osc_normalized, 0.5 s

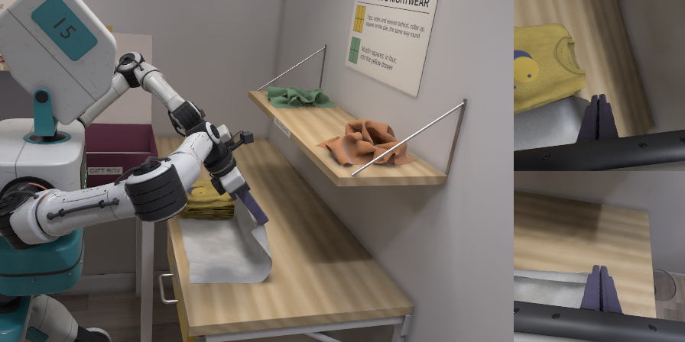R 562 -124 955, 61 1 -79, 0 -100 -1, 2. L 556 145 950, 61 19 -77, 79 -16 59, 2. Base. Camera 218 -1171 1504, 27 89 -36, 96 -26 9

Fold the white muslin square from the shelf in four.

[-0.360, 0.025, -0.077, 0.002, 0.019, 0.001, 0.93, -0.342, 0.034, -0.069, -0.032, 0.015, 0.000, 0.93, 0.000, 0.000, 0.000]
